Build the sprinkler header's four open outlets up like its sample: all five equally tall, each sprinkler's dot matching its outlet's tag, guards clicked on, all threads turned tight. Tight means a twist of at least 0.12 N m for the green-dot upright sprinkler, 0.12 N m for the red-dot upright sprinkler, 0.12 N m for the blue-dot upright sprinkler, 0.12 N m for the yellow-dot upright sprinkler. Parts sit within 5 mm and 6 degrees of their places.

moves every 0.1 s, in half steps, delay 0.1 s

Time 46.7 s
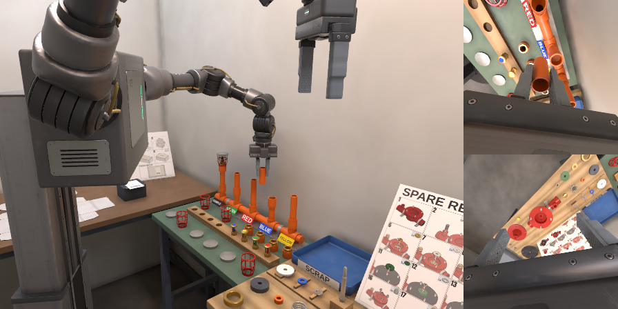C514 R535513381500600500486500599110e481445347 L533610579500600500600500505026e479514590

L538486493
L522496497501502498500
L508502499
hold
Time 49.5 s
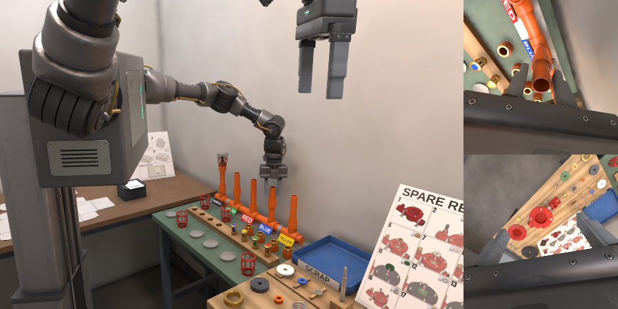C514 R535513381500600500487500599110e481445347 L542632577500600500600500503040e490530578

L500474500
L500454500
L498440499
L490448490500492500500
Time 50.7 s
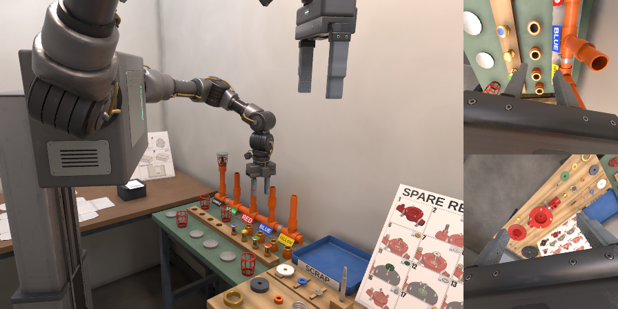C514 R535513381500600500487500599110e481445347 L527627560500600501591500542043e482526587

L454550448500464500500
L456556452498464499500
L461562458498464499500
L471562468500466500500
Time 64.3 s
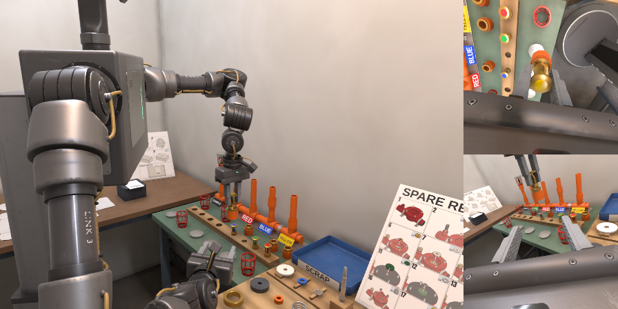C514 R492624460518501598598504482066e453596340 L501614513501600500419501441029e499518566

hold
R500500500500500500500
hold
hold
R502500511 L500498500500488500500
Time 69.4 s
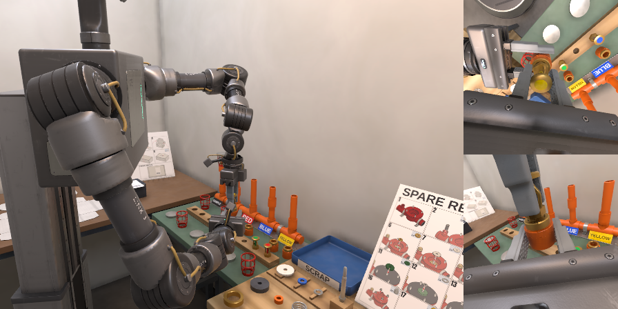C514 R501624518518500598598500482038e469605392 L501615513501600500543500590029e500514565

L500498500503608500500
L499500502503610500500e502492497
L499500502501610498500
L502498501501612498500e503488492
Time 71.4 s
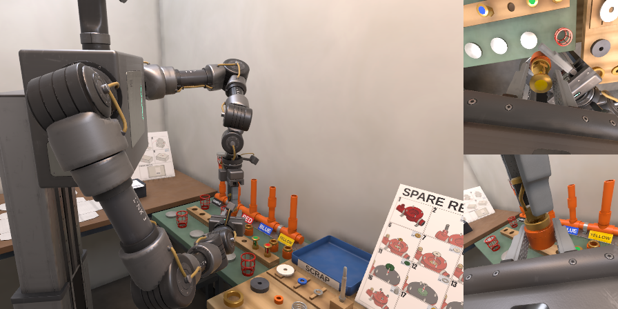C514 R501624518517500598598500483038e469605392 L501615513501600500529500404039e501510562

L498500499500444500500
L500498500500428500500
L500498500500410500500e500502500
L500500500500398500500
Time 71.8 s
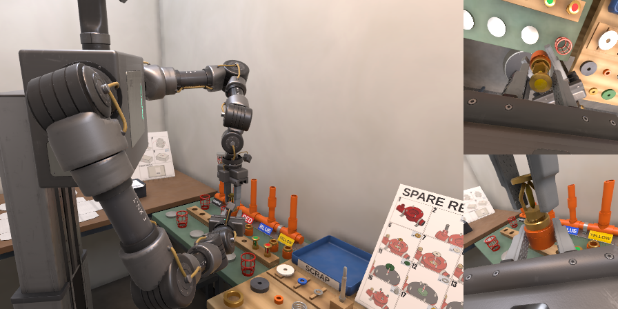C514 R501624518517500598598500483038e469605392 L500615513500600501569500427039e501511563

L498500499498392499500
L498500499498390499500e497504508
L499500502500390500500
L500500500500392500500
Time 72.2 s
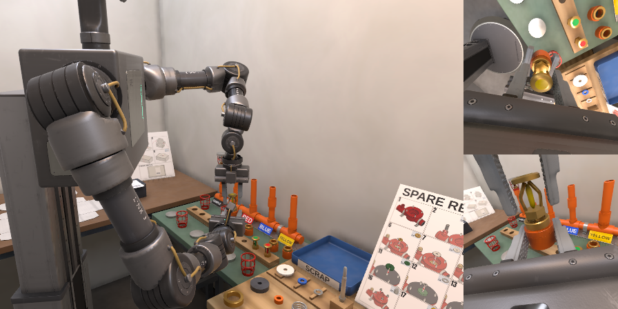C514 R502624518517500598598500483038e469605392 L500614512500600500600500500039e500512563

L500500500500392500500e499504502
L500500500498390499500
L498500499498390499500
L498500499500392500500
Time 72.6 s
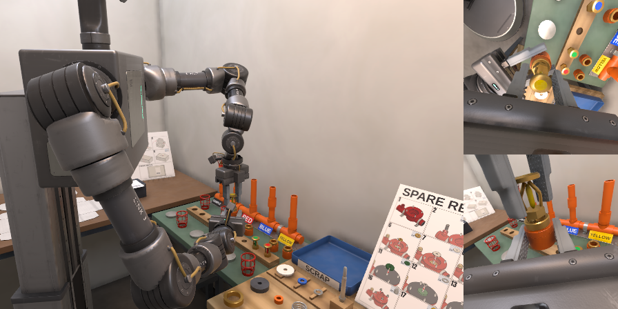C514 R501624518517500598598500483038e469605392 L500615513500600500568500573039e500513564

Re501500498 L500500500500390500500e501502498
L500500500500390500500
L501498498500392500500
L500500500500390500500
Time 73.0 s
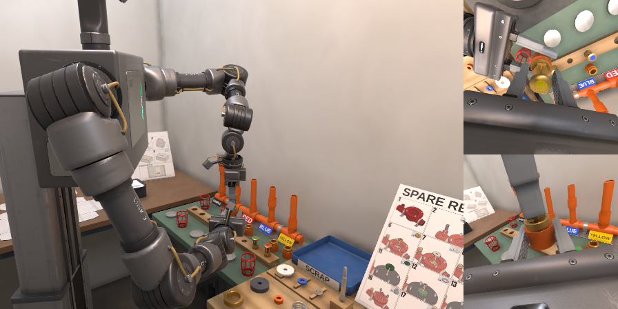C514 R502624518518500598598500482038e469605392 L500615513500600500493500600039e500514565

L500500500500390500500e500504500
L500500500500390500500
L498500499501390498500
L498500499501390498500e502506501
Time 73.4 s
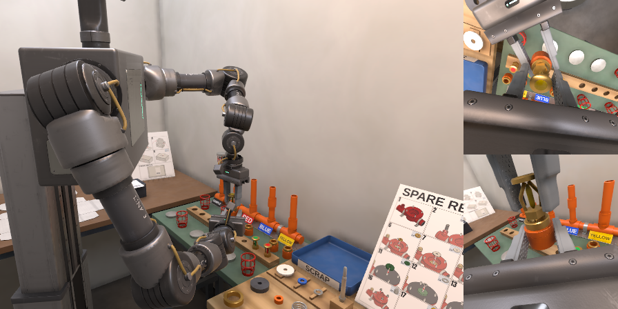C514 R501624518517500598598500483038e469604392 L500615513500600500422500562039e499516565

L500498500498392499500
L500500500498390499500
L500500500500390500500e500504503
L500500500500390500500
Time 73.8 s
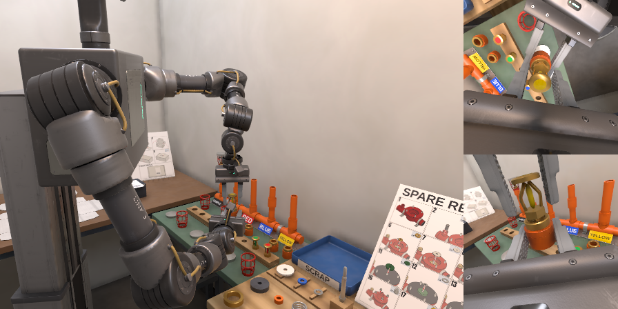C514 R501624518517500598598500483038e469604392 L500615512500600500401501486039e499518566

L500500500500390500500e500504500
L498500499500392500500
L498498499500404500500
L500498500498418499500e498500499
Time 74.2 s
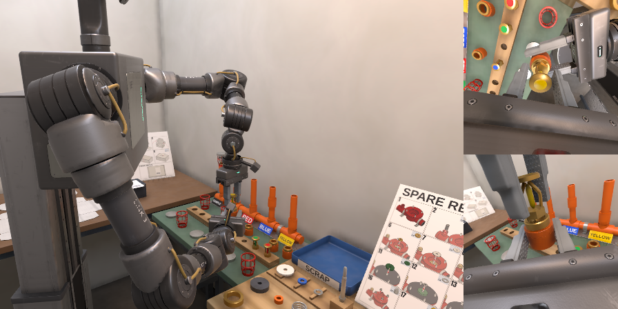C514 R501624518517500598598500483038e469606392 L500615512500600501442501419039e499519566

L500500500498436499500
L500500500500456500500
L498500499500476500500
hold
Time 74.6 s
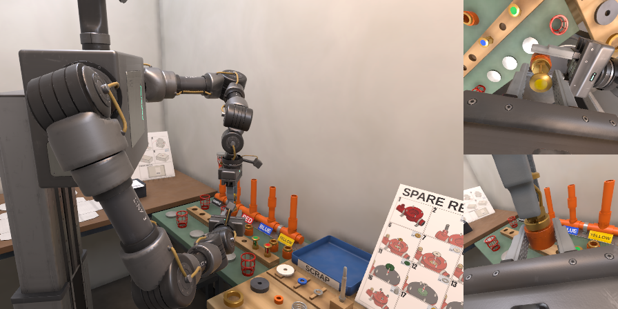C514 R501624518517500598598500483038e469605392 L500615513500600501481501402039e499519566

L500500500
L500500500500500500462
hold
hold
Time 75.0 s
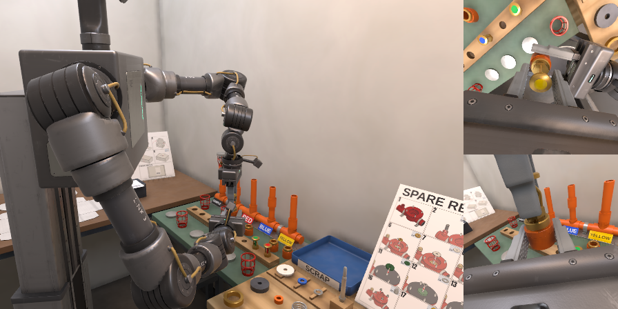C514 R501624518517500598598500483038e469605392 L500615512500600500483500402031e499519567

hold
L500500500500504500500
L500500500500518500500
L500500500500534500500
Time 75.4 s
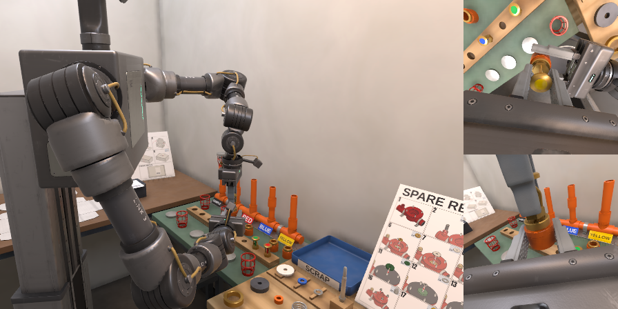C514 R502624518518500598598500482038e469605392 L500615512500600500480500402029e499519567

L500500500500554500500
L500500500500572500500
L498500499500590500500e501490496
L498500499500604500500
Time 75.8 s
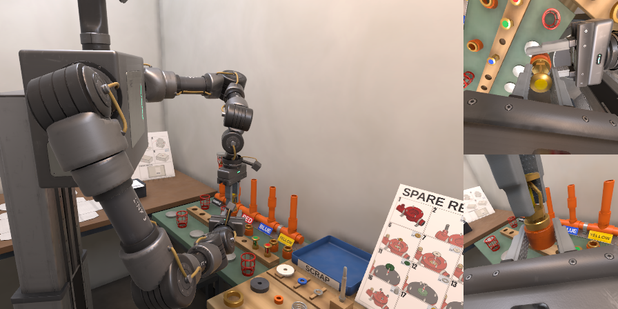C514 R501624518518500598598500482038e469605392 L500615513500600500439500421029e498519567

L500500500502608501500
L500500500500610500500
L500500500501610498500e502492497
L500500500501610498500
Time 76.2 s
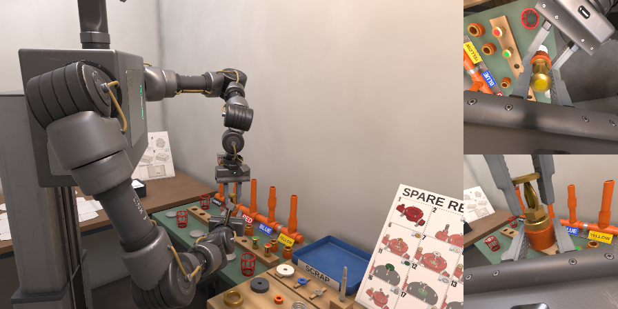C514 R501624518518500598598500482038e469605392 L500615513500600500400500490029e499518566

L501500498500608500500
L501500498500610500500e502492497
L498500499498610499500
L500500500498610499500
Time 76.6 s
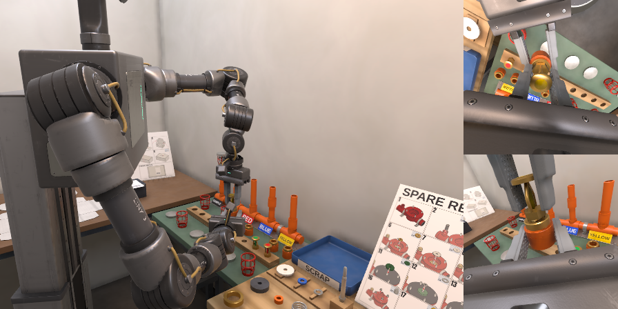C514 R501624518518500598598499482038e469605392 L500615513499600501425499566029e499516565

L500500500498610499500
L500500500498610499500e500494500
L498500499498610499500
L500500497498610499500
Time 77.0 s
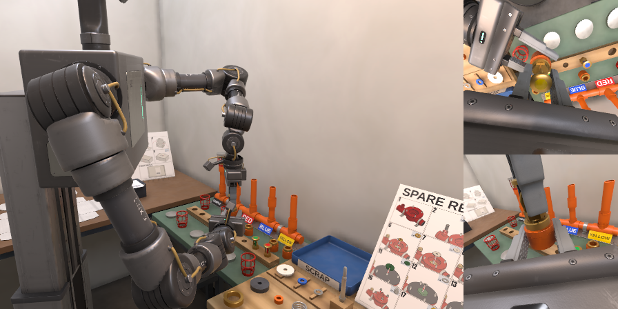C514 R501624518517501598598499483038e469605392 L500615513500600501498499600029e500515565

L500500497500610500500e502490497
L498500499500610500500
L498500499500610500500
L498500499499610502500
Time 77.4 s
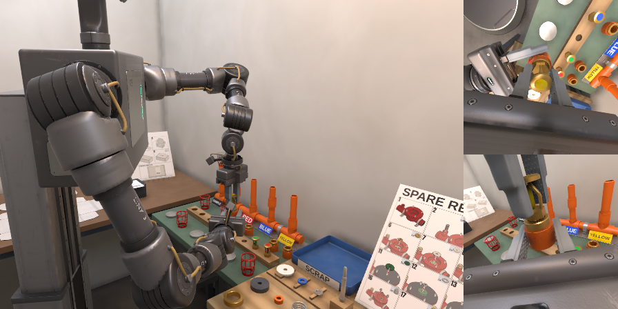C514 R501624518517500598598500483038e469605392 L500615512500600501572499570029e500513563

L500500500499610502500e499492502
L500500500499610502500
L498500499500608500500
L498498499500610500500e501492498
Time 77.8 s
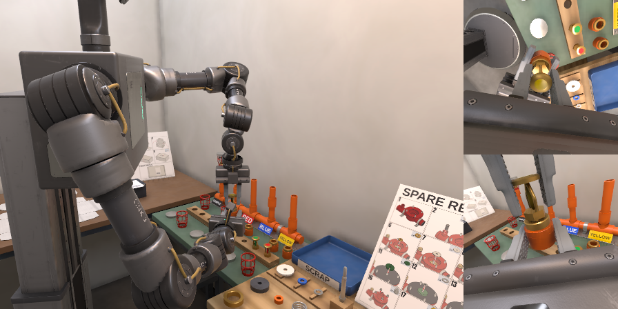C514 R501624518518500598598500482038e469606392 L500615513500600501600500495029e500512563

L498500499499610502500
L500500500500608503500
L499502502500598500500
L500500500500582500500e502490494
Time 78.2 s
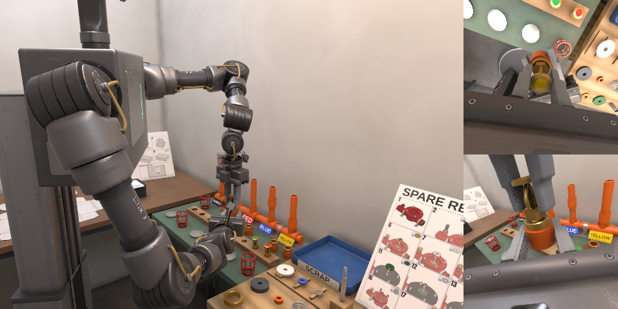C514 R501624518518500598598500482038e469604392 L500615512500600500565500424029e501511563

L500500500500564500500
L498498499500546500510
L498498499500524500500
L500500500
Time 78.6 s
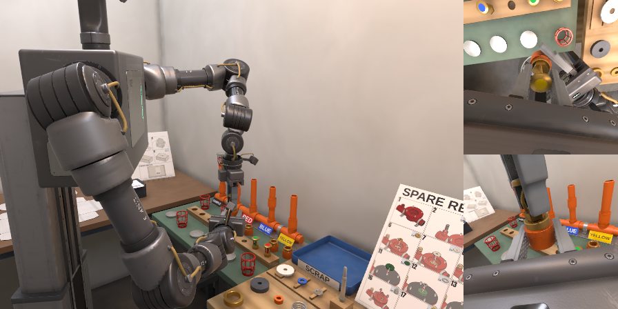C514 R501624518518500598598500482038e469605392 L500615512500600500528500404031e501510562

hold
hold
hold
L500500500500484500500
L500500500500464500500
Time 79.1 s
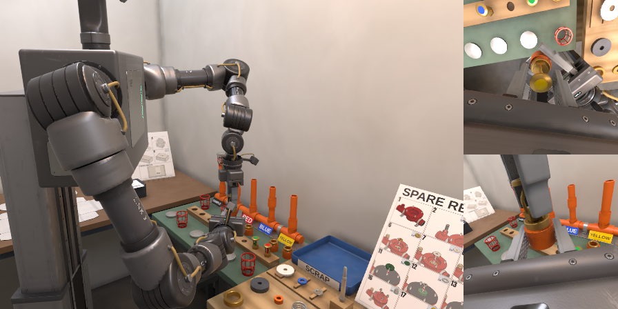C514 R502624518517500598598500483038e469605392 L500615513500600500527500404039e501510562

L500500500500444500500
L500500500500426500500
L500500500500410500500
L500500500500398500500e500500500
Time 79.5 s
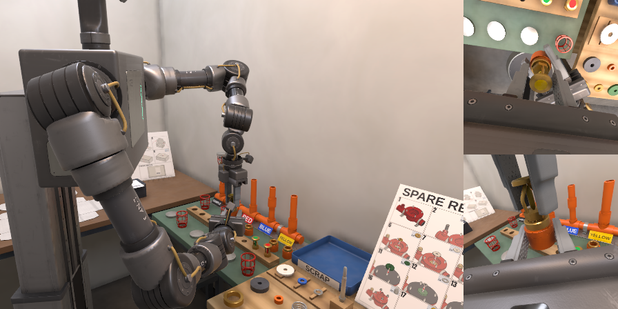C514 R501624518517500598598500483038e469605392 L500615513500600500562500422039e501511563

L498500499500392500500
L498498499500390500500
L500498500498388499500
L500500500500390497500
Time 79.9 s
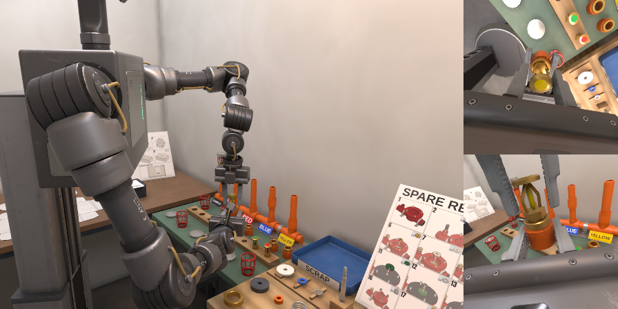C514 R501624518517500598598500483038e469605392 L500615513500600500599500489039e500512563

L500500500500392500500e500502500
L500500497500390500500
L500500497500388500500
L498500499500392500500
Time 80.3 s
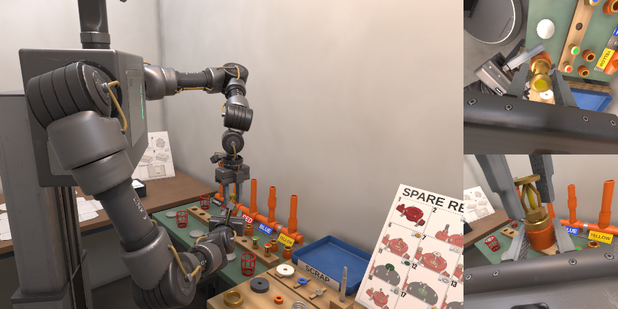C514 R502624518517500598598500483038e469605392 L500615513500600500575500566039e500513564

Re500502500 L499500502500390500500e499502502
L500500500498390499500
L500498500498390499500
L500500500500388500500
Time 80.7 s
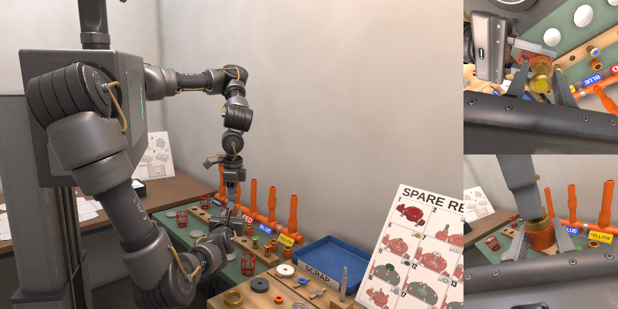C514 R501624518517500598598500483038e469605392 L500615512500600500504500600039e500515565

L500500500500390500500e502502497
L500500500500392500500
L500498500500390500500
L500500500500390500500
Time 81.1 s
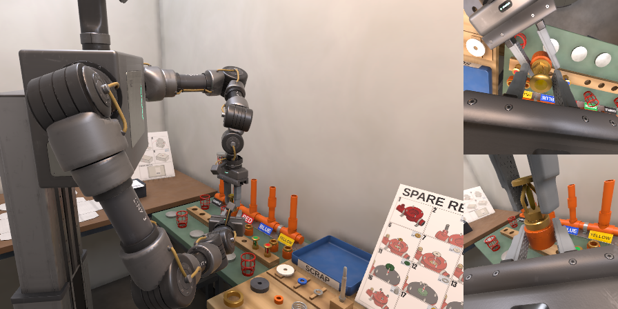C514 R501624518517500598598500483038e469605392 L500615512500600500429500570039e499516565

L498500499500388500500
L500500500500390500500e500504500
L500500500500392500500
L500500500500390500500
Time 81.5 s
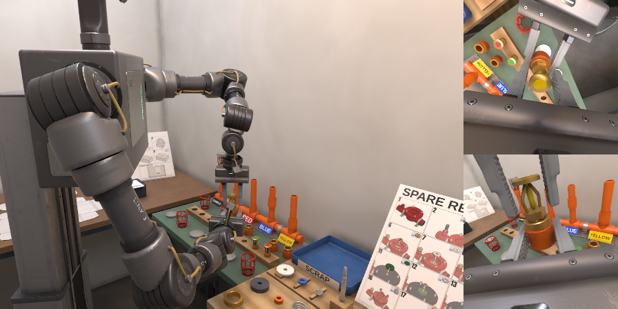C514 R502624518517500598598500483038e469605392 L500615513500600500400500495039e499518566

L498500499498390499500e499502502
L500500500498392499500
L500500500500402500500
L500500500500416500500
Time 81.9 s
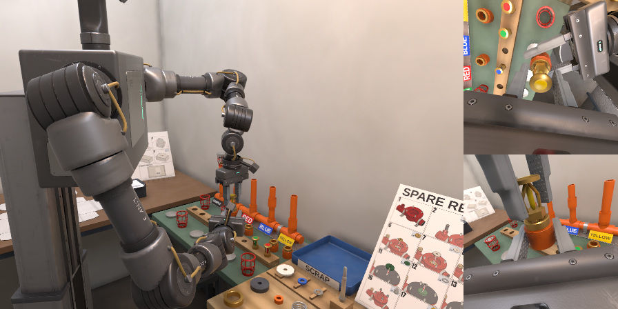C514 R501624518517500598598500483038e469605392 L500615513501600500435500424039e499519567

L498500499500436500500
L498498499500456500500
L500498500500478500500
L500500500500492500500
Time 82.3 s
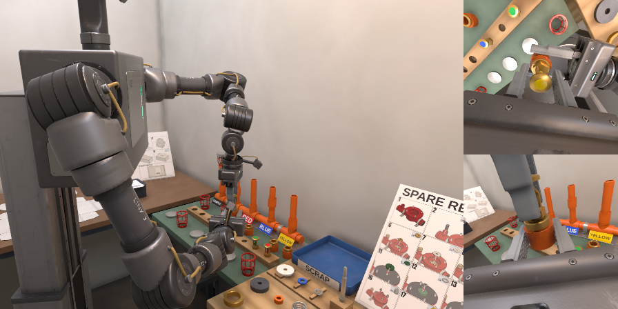C514 R501624518517500598598500483038e469605392 L500615512500600500479500402039e498520567

hold
L500500500500500500462
hold
hold
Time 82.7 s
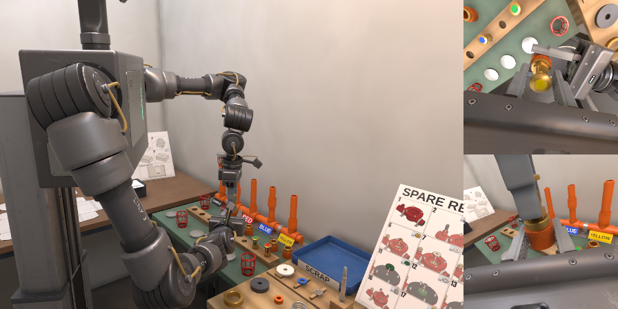C514 R501624518517500598598500483038e469605392 L500615513500600500483500401039e498520567

hold
L500500500500504500500
L500500500500516500500
L500500500500532500500e501494498
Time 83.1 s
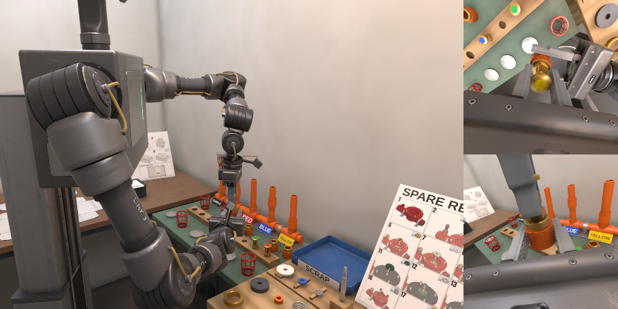C514 R502624518518500598598500482038e469605392 L500615513500600500482500402029e498520567

L500500500500554500500
L500500500500572500500
L498500499500588500500
L500500500501600498500e502490494
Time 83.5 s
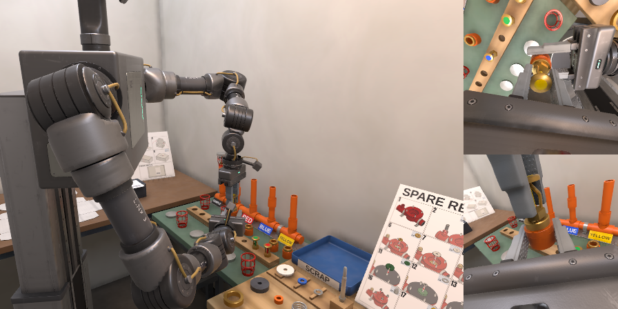C514 R502624518518500598598500482038e469605392 L500615513500600500447500415029e498519567

L500500500501606498500
L500500500502608501500
L500500500500608500500
L501500498500608500500e502490497
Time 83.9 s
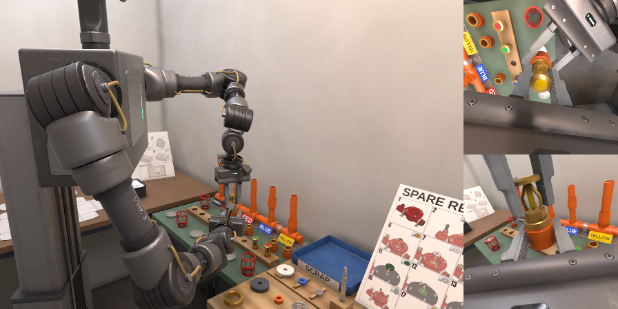C514 R501624518518500598598500482038e469605392 L500615513500600500403500476029e499518566

L501500498501606498500
L500500500501606498500
L498500499500608500500
L500500500500608500500e502490497
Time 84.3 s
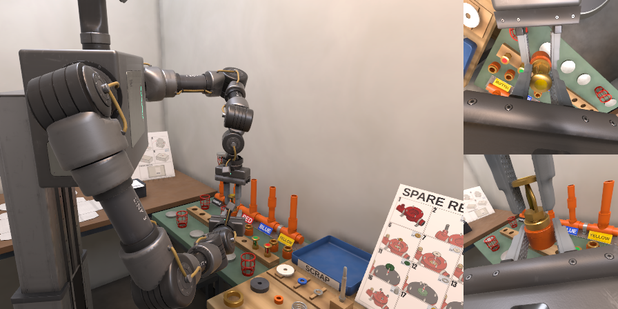C514 R502624518518500598598499482038e469605392 L500615513500600501415499553029e499517565

L500500500500608500500
L500500500498606499500
L501500498498608499500
R500498500 L500500500498608499500e500492500
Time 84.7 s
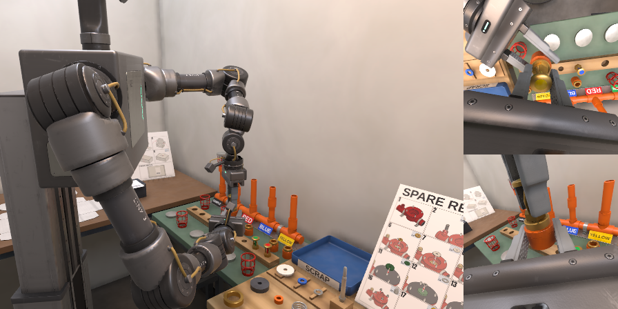C514 R501624518518500598598500482038e469605392 L500615513500600501480499598029e500515565

L500500500500608500500
L498500499500608500500
L498500499500606500500
L498500499500606500500e501490498
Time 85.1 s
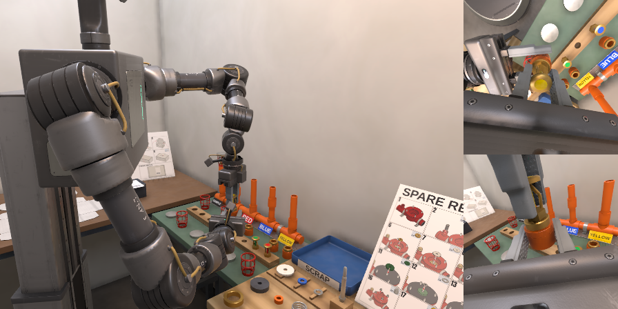C514 R501624518517500598598500483038e469605392 L500615513500600501557499582029e500514564

L500500500500606500500
L500500500500608500500
L500500500500608500500
L500500500500606500500e502492494
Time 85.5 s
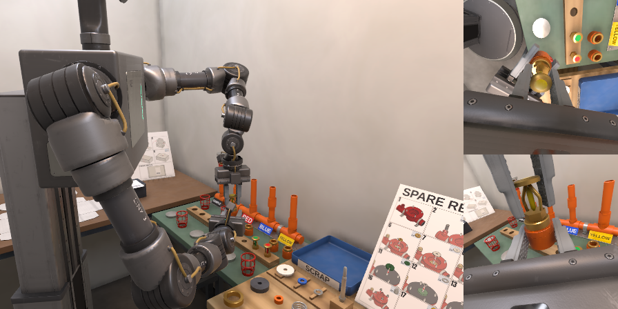C514 R501624518518500598598500482038e469605392 L500615513500600501599499517029e500513563

L500500500500596500500
L498500499500582500500
L498500499502564501500
L498500499502548501500
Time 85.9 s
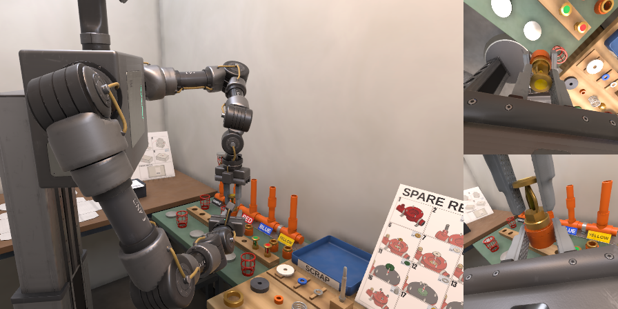C514 R502624518519500598598500481038e468605392 L501615513501600500586499450029e501512563

L500498500500528500500
hold
L500500500
hold
